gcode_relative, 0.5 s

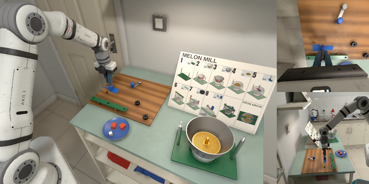R 553 268 129, 1 0 -100, 42 -91 0, 11. Base. Camera 224 -432 693, 45 60 -66, 75 -65 -8

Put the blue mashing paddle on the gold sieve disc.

G91 G1 X25.1 Y-120.5 Z43.5 A-0.2 B0.2 C0.5 S0.0
